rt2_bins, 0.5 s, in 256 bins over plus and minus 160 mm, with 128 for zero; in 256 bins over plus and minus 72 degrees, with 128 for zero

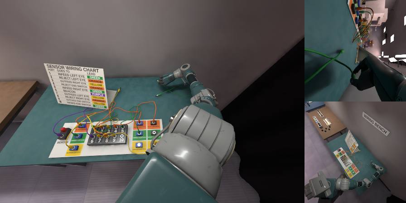R 417 -590 78, 77 -3 -64, 9 99 7, 4, tips 14 32 124, 16 57 126, 7 45 63, -10 43 56, -22 41 51. Base. Head -53 55. Camera 95 -64 681, 35 -45 -82, -80 -61 0

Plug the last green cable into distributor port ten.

0 128 128 166 128 128 128 255 128 128 128 128 128 128 128 128 128 128 128 128 128 128 128 128 128 128 128 128
